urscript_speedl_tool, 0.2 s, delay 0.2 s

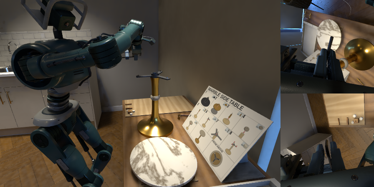R -31 113 916, -6 72 69, 9 69 -72, 14. L -80 110 912, 8 70 -71, -6 71 70, 5. Base. Camera 559, -1 35 94, 100 4 0

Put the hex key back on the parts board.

speedl(in_tool([0.003, -0.002, -0.025, 0.00, 0.00, 0.00]), a=5) # right
rq_move(207) # right
speedl(in_tool([0.000, 0.000, 0.000, 0.00, 0.00, 0.00]), a=5) # left
rq_move(255) # left
set_base([0.000, 0.000, 0.00])
